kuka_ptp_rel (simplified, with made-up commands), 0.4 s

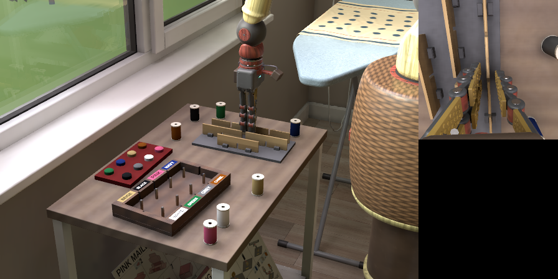R joints 7 32 36 98 0 14 -6, 509 -55 786, -1 0 -100, 0 -100 0, 20. Torso joints 291. Camera -85 1468 1541, 39 -81 -44, -90 -43 -1

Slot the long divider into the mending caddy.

GRIP(0.2)
